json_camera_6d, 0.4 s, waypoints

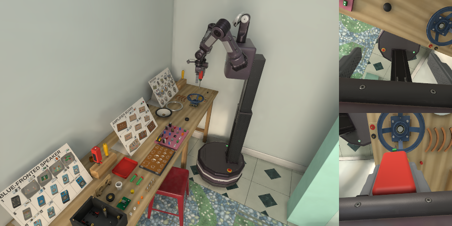R 303 -373 2009, -2 83 56, -91 -24 33, 42. L 235 -293 1767, -3 82 57, 16 -56 82, 110. Base. Camera 1964, 3 -82 -57
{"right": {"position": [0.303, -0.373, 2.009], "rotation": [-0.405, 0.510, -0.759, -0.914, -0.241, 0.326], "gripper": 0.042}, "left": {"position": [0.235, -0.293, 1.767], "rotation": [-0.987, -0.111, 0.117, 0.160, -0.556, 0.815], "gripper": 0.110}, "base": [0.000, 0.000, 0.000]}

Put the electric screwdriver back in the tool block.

{"right": {"position": [0.265, -0.441, 2.006], "rotation": [-0.662, 0.411, -0.627, -0.749, -0.387, 0.537], "gripper": 0.030}, "left": {"position": [0.236, -0.293, 1.767], "rotation": [-0.987, -0.111, 0.117, 0.160, -0.556, 0.815], "gripper": 0.110}, "base": [0.000, 0.000, 0.000]}
